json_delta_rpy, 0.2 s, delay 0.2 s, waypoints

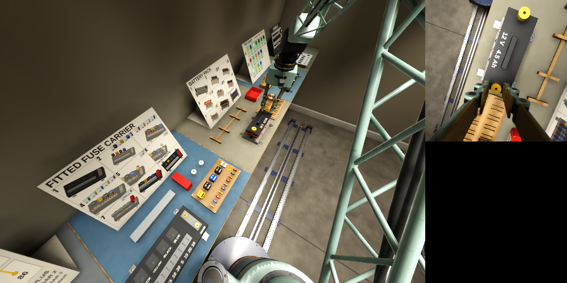R 773 359 963, 0 0 -100, -21 98 0, 34. Base. Camera 41 252 1513, 50 34 -80, 57 -82 0

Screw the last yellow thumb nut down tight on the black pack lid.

{"arm": {"position": {"x": -0.2, "y": -0.6, "z": 0.9}, "rotation": {"roll": 0.0, "pitch": 0.0, "yaw": -1.5}, "grip": 0.08}, "base": {"forward": -0.6, "left": 0.0, "turn_left": 0.0}}
